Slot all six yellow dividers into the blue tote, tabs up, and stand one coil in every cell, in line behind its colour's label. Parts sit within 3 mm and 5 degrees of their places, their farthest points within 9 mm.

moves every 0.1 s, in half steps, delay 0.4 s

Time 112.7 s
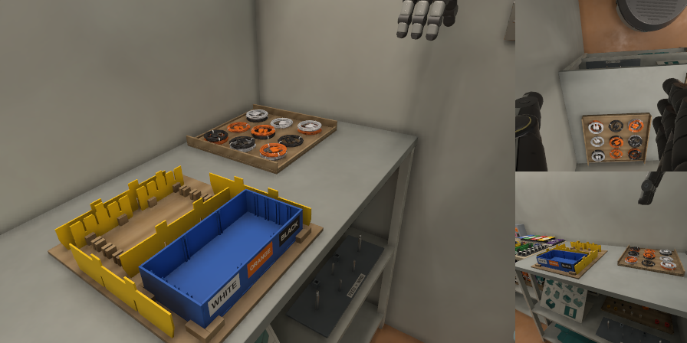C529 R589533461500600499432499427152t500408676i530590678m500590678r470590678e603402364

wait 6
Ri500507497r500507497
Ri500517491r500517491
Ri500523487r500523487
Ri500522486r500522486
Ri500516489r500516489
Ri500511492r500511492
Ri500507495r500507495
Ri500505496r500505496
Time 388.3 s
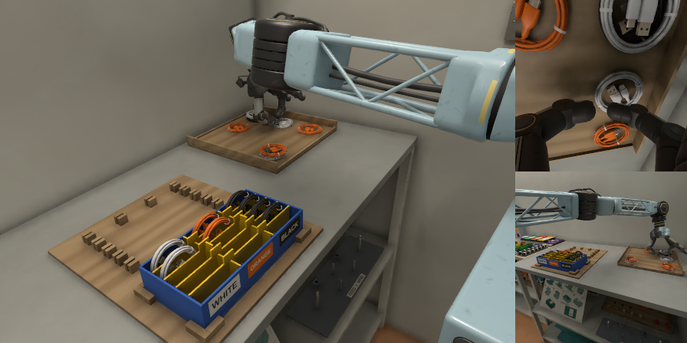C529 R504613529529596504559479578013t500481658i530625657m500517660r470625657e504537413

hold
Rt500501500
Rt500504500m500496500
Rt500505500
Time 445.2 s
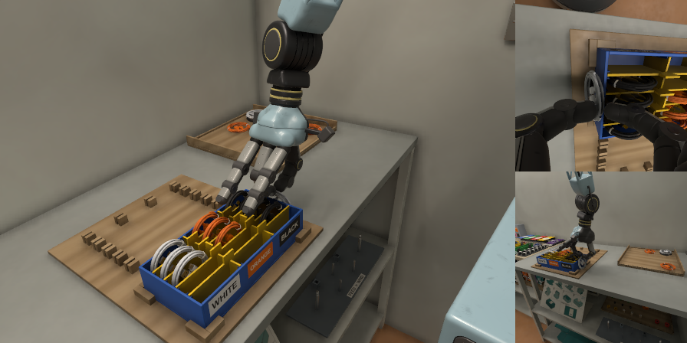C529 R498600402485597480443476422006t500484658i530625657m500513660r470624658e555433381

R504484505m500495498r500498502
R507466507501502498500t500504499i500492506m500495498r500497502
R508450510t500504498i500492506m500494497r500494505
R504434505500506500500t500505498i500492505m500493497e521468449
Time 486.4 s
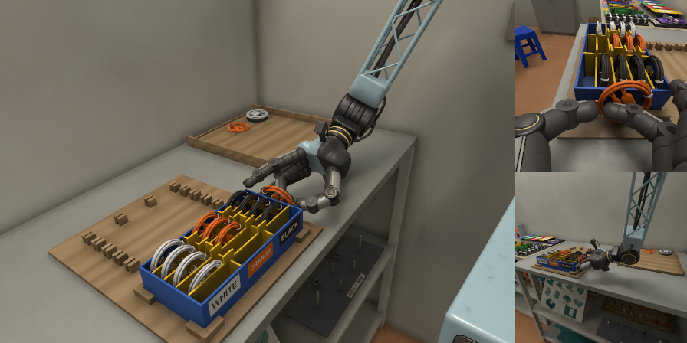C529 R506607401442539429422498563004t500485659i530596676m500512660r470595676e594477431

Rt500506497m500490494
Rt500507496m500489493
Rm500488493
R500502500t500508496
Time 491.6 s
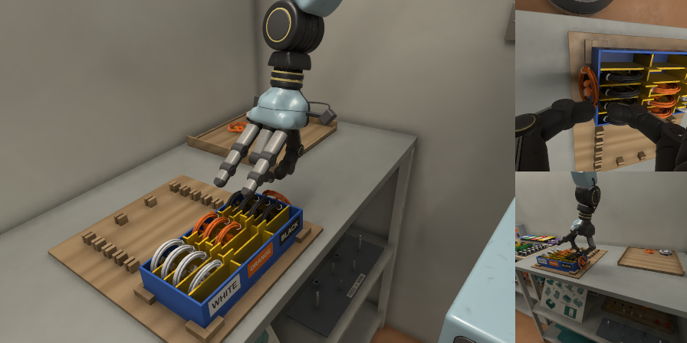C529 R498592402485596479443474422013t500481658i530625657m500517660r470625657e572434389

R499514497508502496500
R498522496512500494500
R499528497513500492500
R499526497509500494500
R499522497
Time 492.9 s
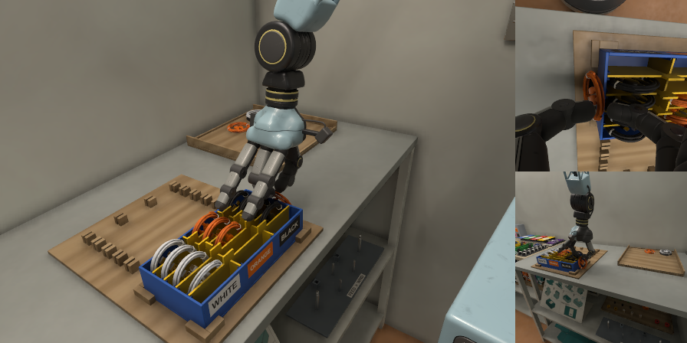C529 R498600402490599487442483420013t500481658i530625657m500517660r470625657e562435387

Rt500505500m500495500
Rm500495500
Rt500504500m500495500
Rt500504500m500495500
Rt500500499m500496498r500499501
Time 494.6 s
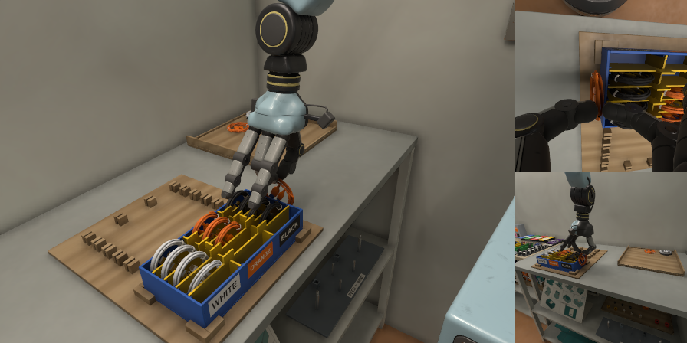C529 R499590404490599488440484421004t500484658i530608670m500512660r470608670e568428379

R489470473499540502500i500500499r500497501
R487472466499540502500i500497502
R486476461499540502500i500495503r500498501
R483480459499540502500i500495503r500497501
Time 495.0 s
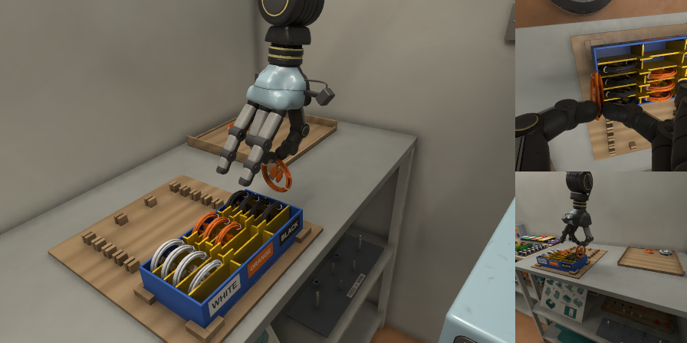C529 R498580402487599490425483436004t500484658i530605672m500512660r470601674e571423368

R482482456499540502500i500498501r500496501
R480486452499540502500
R480488452501540503500t500508496i500499500
R480490452501540503500
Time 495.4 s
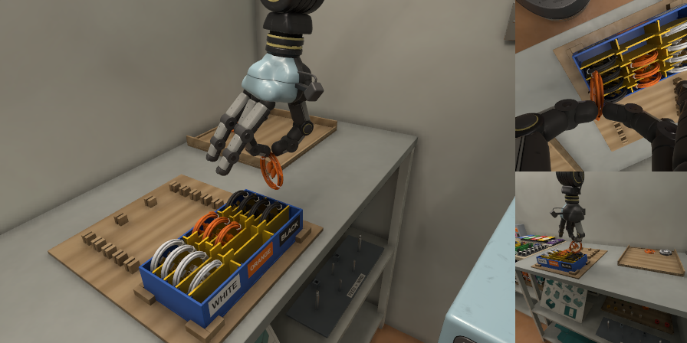C529 R495575395483598494410482460004t500484658i530603673m500512660r470598675e571419357

R480494452499540504500
R480498452498540503500i500497501
R480502455499542502500
R481504460499542502500i500497501
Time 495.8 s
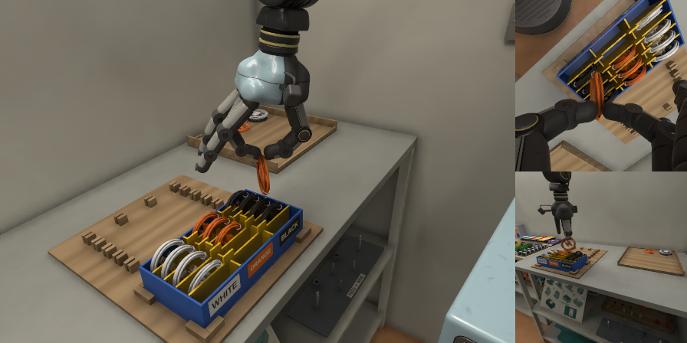C529 R491572385481598499403481487004t500484658i530600674m500512660r470594676e570417347

R485508463499540502500i500497501
R487510466499540502500
R488514472501540503500
R489516478501542503500
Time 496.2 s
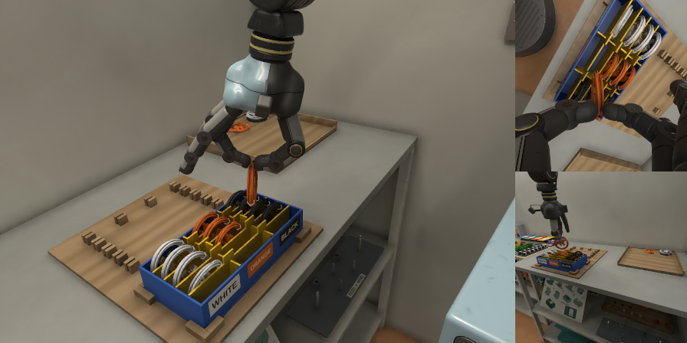C529 R487572376480598505403480516004t500484658i530597675m500512660r470594676e569416340

R493522483499536502500
R496528488499528502500
R497532493499518502500
R499530497
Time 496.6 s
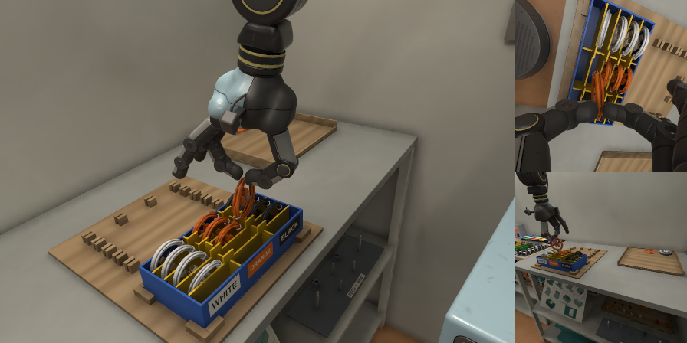C529 R484574370481598510412478542004t500484658i530595676m500512660r470594676e565416338

R500520500
hold
hold
hold
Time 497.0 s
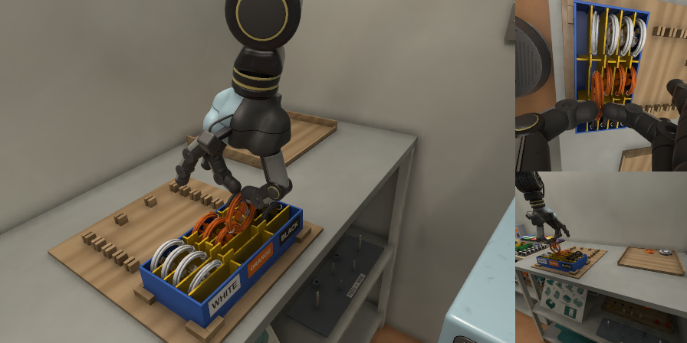C529 R483580368482598513421478558004t500484658i530595676m500512660r470594676e559418339

R495506504501502498500
R492512509499502497500
R492520509
R495526507
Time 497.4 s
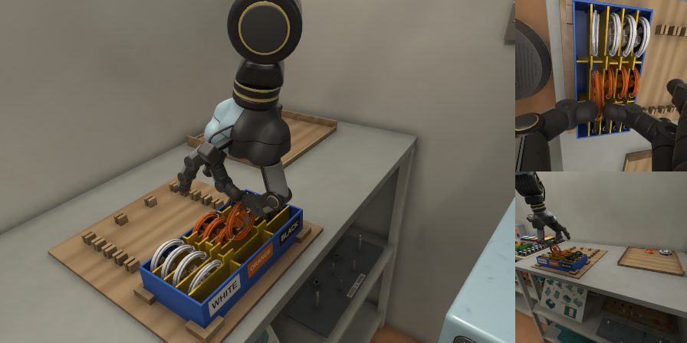C529 R484582368482598513421478558004t500484658i530595676m500512660r470594676e558418339

R499534502
R500542500
R500546500
R502544501
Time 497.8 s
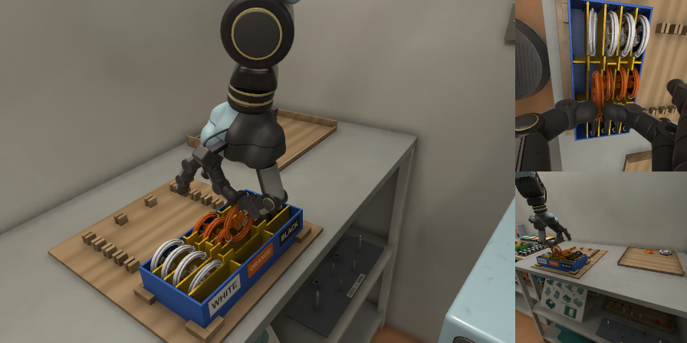C529 R482585369483598513422479558004t500484658i530595676m500512660r470594676e553420341

R501538498
R501530498
R500520500
R500512500
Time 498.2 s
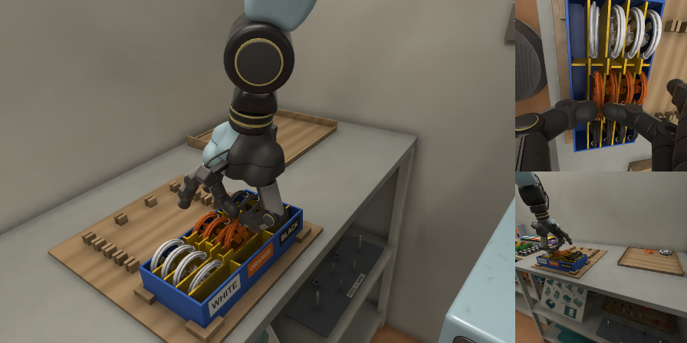C529 R482593369483598513422479558004t500484658i530595676m500512660r470594676e543423343

hold
hold
Rt500506497m500492496
Rt500502499m500497499
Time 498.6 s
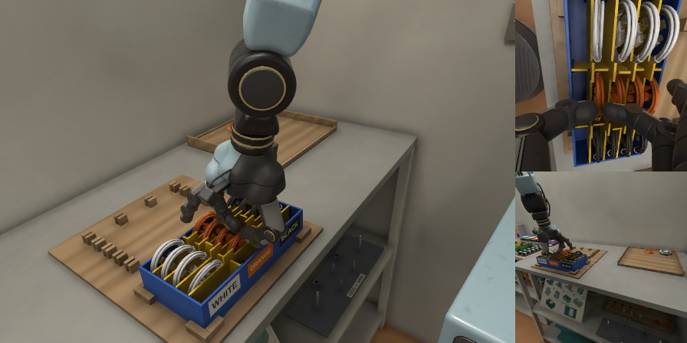C529 R482599369483598513422479558004t500484658i530594676m500512660r470594676e538426343

Rt500499500m500501500
hold
Rt500498500m500501500
Rt500498500m500501500
Ri500502499m500502500r500502499
R500494500
R500486500i500504498r500504498
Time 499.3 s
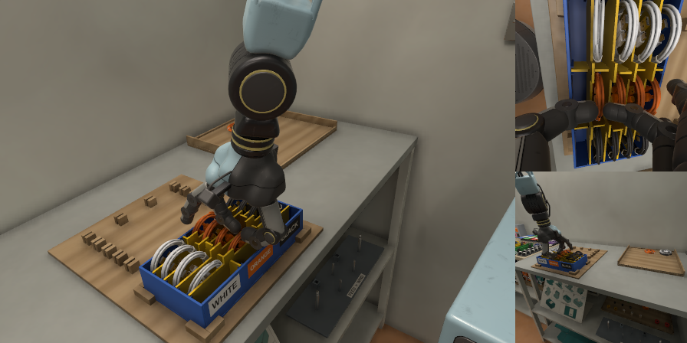C529 R482599369483598513422479558006t500484658i530594676m500513660r470594676e538426343

R499466494t500501500i500514492r500514493
R491452484501500503500t500499500i500520488m500502500r500522488
R468452458502500504500i500520488r500520488e535480474
R448466432504500505500t500498500i500515489m500502500r500515489e510492468
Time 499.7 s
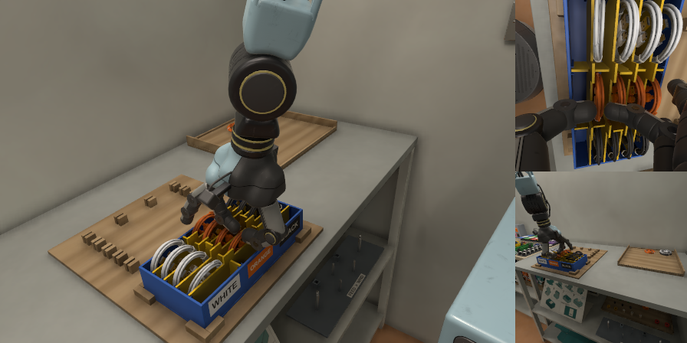C529 R482599369483598513422479558009t500482658i530596676m500514660r470595675e539425343

R435490418505498506500i500510493e481504467
R442510426505498506500t500499500i500506495r500508493e463512469
R464514453r500506494e468510480
Rr500505496
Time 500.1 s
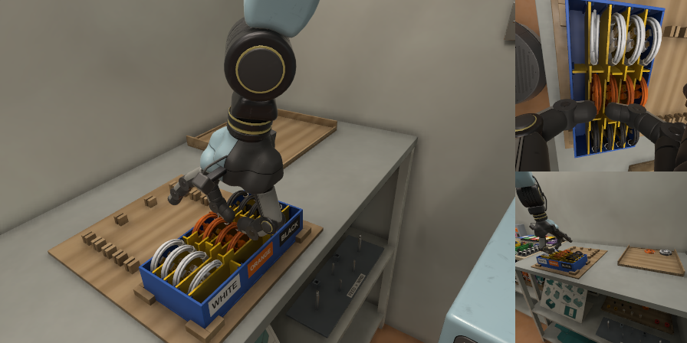C529 R478590364481597514422477558011t500482658i530617664m500516660r470618663e546422338

R501500498499500502500i500501499r500504496
Rr500503497
Rr500504496
R500504500501500503500r500505496
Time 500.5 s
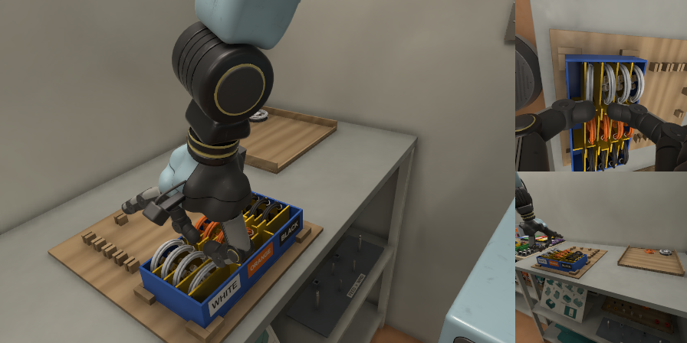C529 R468591352478596517422473557013t500481658i530624658m500517660r470621660e540423334

R503510499504500505500r500503497
R505512496503500507500r500504496
R503512495504500505500r500501499
R504508501
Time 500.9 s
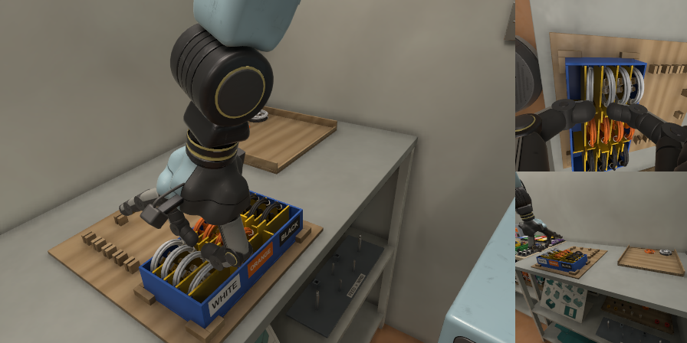C529 R468591352478596517422472557013t500481658i530624657m500517660r470621661e540423333

R503508499502500504500
R503504499502500504500
R502504497502500504500
R502506497
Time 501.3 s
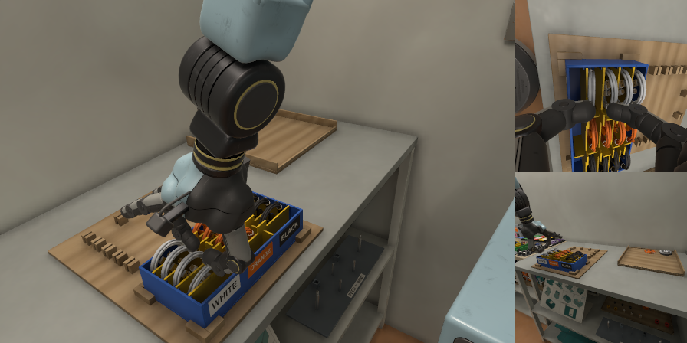C529 R469593351474595519424468556013t500481658i530625657m500517660r470625657e537424325

R505512496502500501500
R507514497502500501500
R506510499503500502500e478518426
R503504499503500502500e483518420
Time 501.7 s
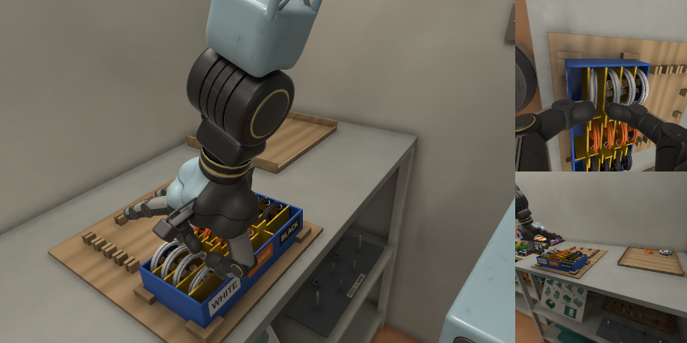C529 R470594351472594520424466556013t500481658i530625657m500517660r470625657e535425317

R498498499504500505500
R498502499
R498512499502500504500
R502516501e474530443
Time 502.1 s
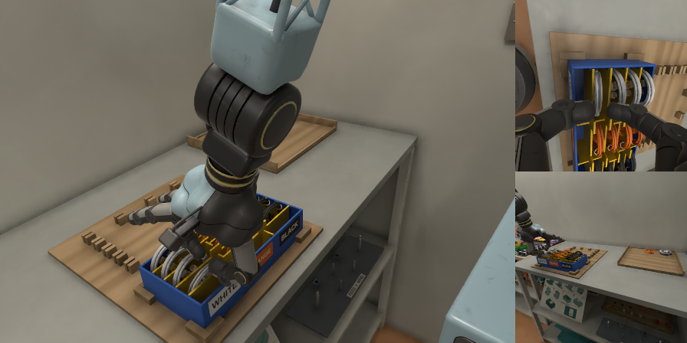C529 R471597351471593521425464555013t500481658i530625657m500517660r470625657e531428305

R500514500e480526455
Re490514479
Re496506492
R502500501e498500499
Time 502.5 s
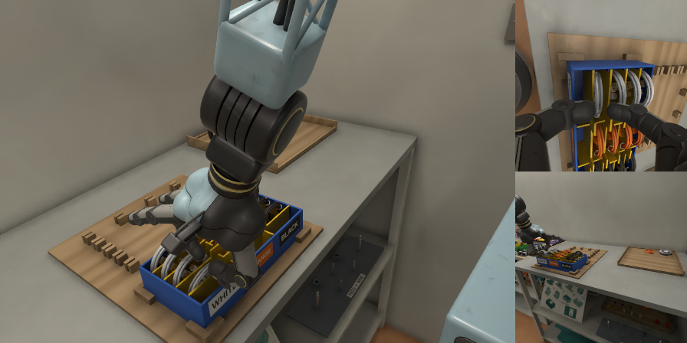C529 R470598351468592522426462555013t500481658i530625657m500517660r470625657e527433291

Re498500499
hold
Rt500502500m500497500
Rt500505500m500495500
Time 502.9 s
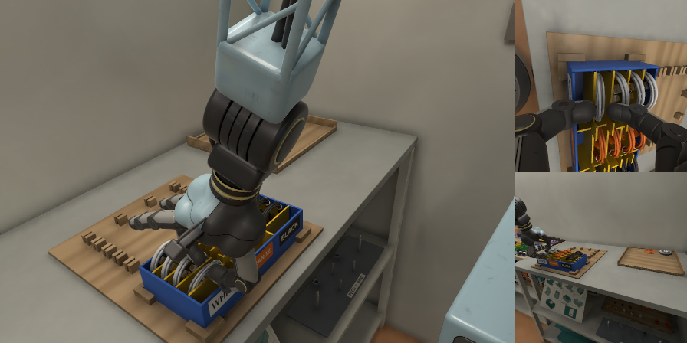C529 R470599351468592522426461555013t500481658i530625657m500517660r470625657e526435289

Rm500495500
Rt500504500m500495500
Rt500504500m500500499
Rt500500499m500497498
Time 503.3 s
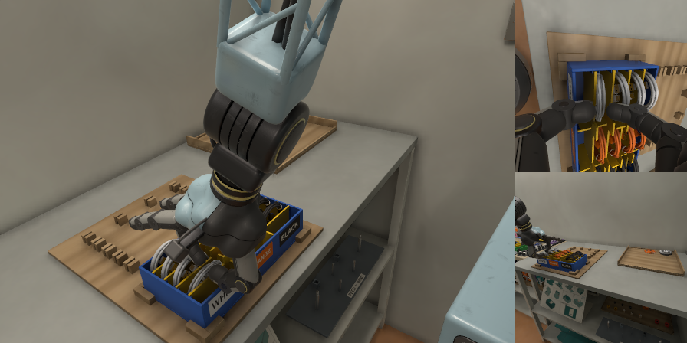C529 R470599350468592522426461555011t500481658i530625657m500516660r470625657e526435289

Rt500501498i500496504m500494496r500496504
Ri500493506m500494497r500494505
Rt500502499i500493506m500494498r500494505e501500506
Rr500495504e504494519
Rt500503498i500494504m500493497r500493505e504488532
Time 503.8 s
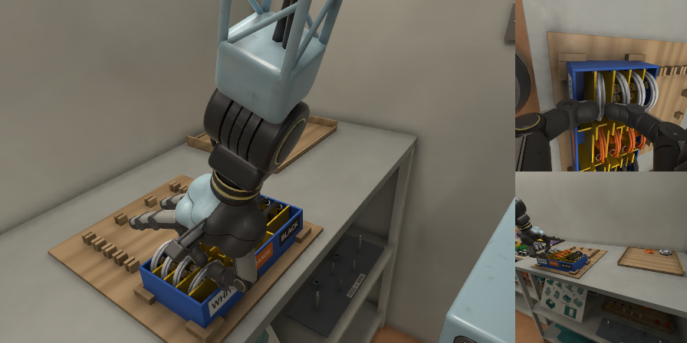C529 R470599350468592522426461555005t500485658i530625657m500513660r470625657e526435289

Rt500504498i500494505r500492506e504488537
Ri500493505m500492496r500492505e503490534
Ri500493505m500491496r500492505e503490531
Rt500505497i500497502m500490495r500493504e502492528
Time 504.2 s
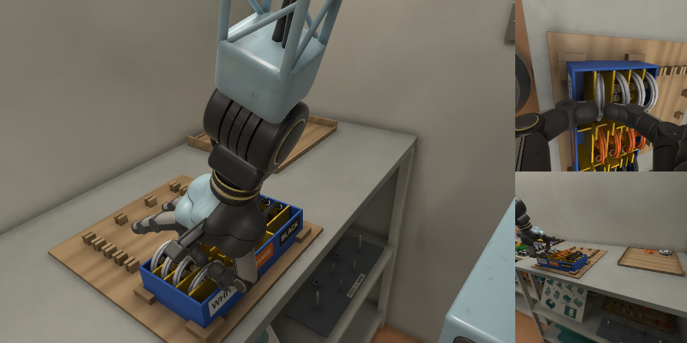C529 R470599351468592522426461555004t500485657i530618663m500513660r470618663e527433292

Ri500496502r500492505e502494526
Rt500506497i500496503m500489495r500492504e503494524
Ri500494503m500489494r500492504e502496521
Re504496519
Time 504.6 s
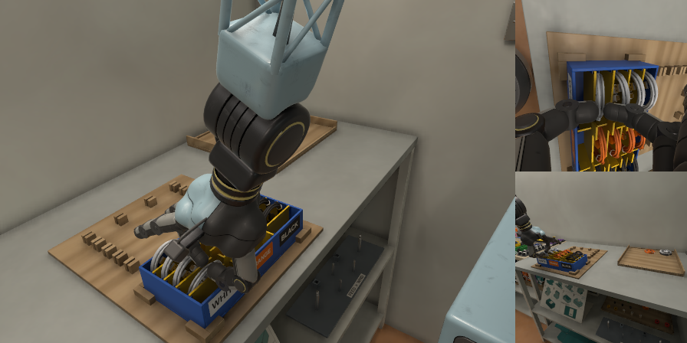C529 R470599351468592522426461555004t500485657i530610669m500513660r470608669e527431298

Ri500498501r500496502e502496518
Ri500496502r500497502e500496517
Rt500506496i500494503e500498514
Ri500496502r500498501e501498516
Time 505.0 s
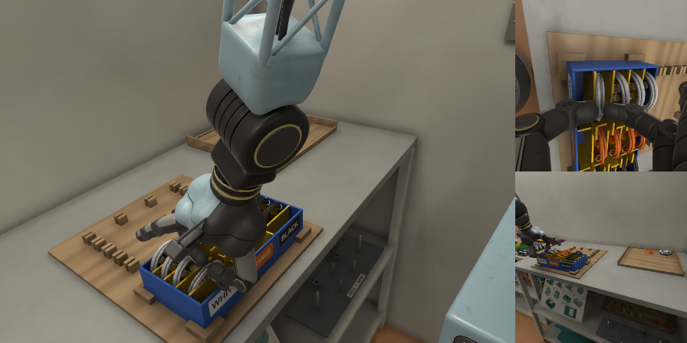C529 R470599350468592522426461555004t500485657i530604672m500513660r470599674e528430302

Ri500496502e501498516
Re500498514
R499500502e501498516
R498498503499500497500e504496519
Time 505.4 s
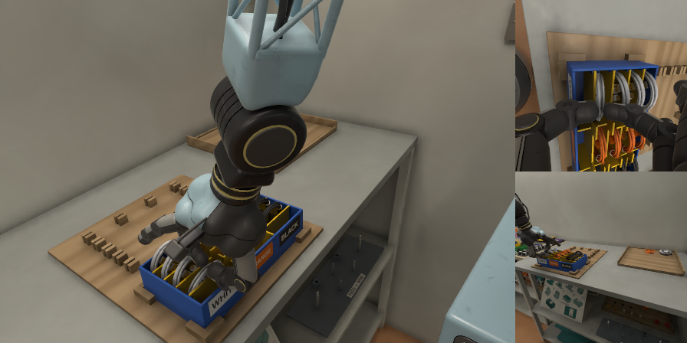C529 R470599350468592522426462555004t500485657i530599675m500513660r470596676e529429306

R498496503497500493500
R494490505494500488500
R493486507490500486500
R492480509490500486500
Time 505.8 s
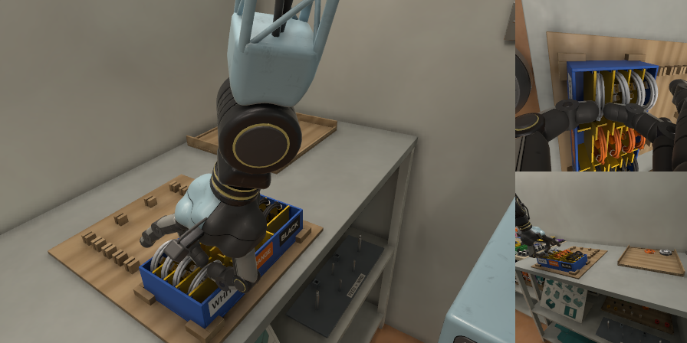C529 R470599350469592522426462555004t500485657i530597676m500513660r470594676e529429309

R493472507491500489500
R495464504494500491500
R498460503495500494500
R499454502
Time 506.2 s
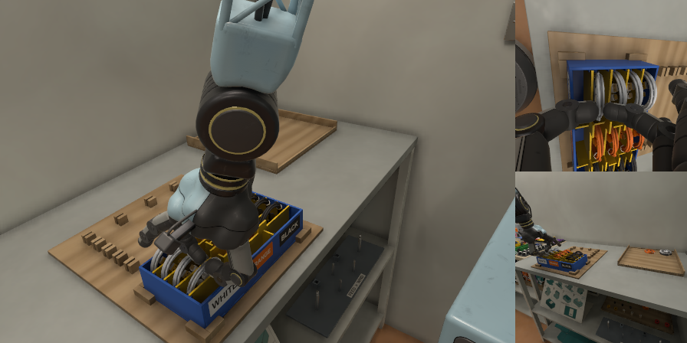C529 R470598351476595518423470557004t500485657i530597676m500512660r470594676e532427319

R501454498
R507458493
R511468491
R513480492
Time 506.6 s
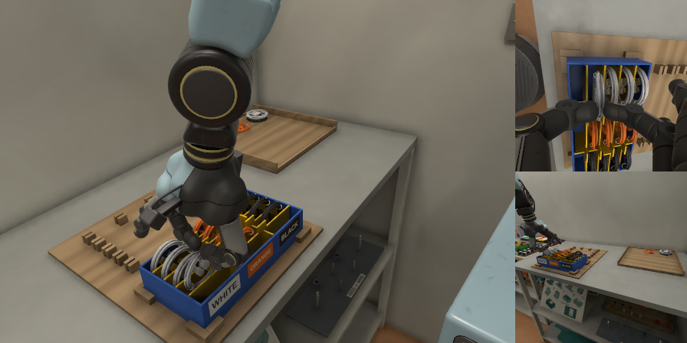C529 R469590352482597514421477557004t500485657i530597676m500512660r470594676e539423325

R509490494
R505498496
hold
hold
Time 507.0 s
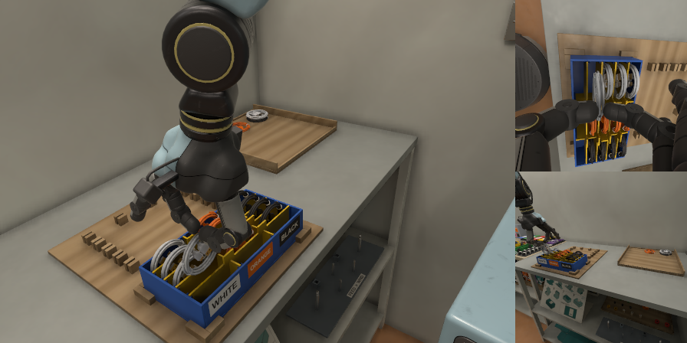C529 R470583351482597514421477557004t500485657i530597676m500512660r470594676e547420324

hold
R494506505499500497500
R488512506498500496500
R488520506
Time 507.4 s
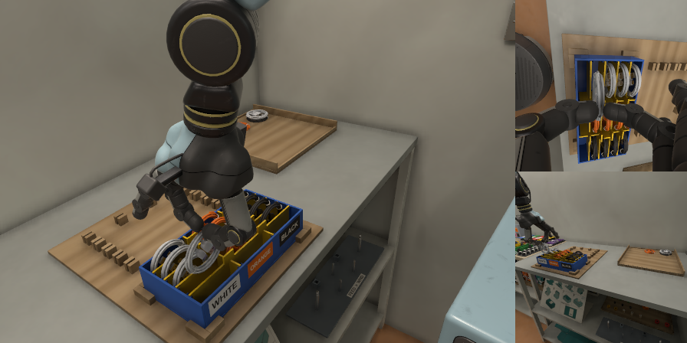C529 R471582350482597514421477558004t500485657i530597676m500512660r470594676e548420323

R493526503
R497532501
R500542500
R500546500
R502546501
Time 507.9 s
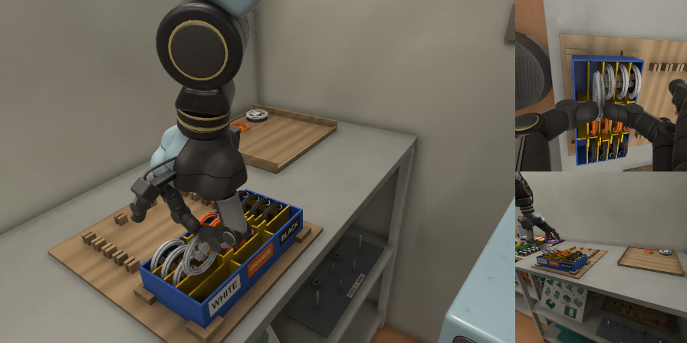C529 R469585351484598513421479558004t500485657i530597676m500512660r470594676e543422325

R502538501
R502532501
R500522500
R500512500
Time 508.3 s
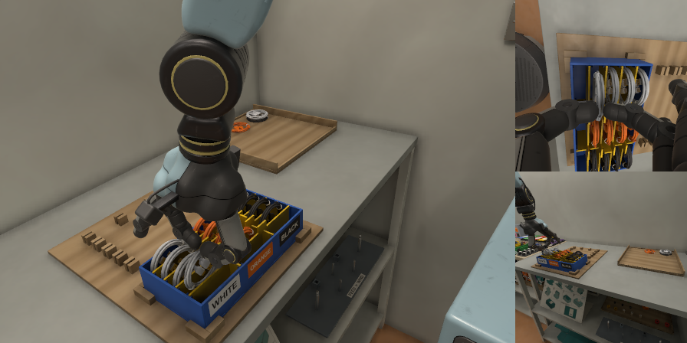C529 R469593351484598513421479558004t500485657i530597676m500512660r470594676e534425325

R500504500
hold
hold
Rt500503498m500494498
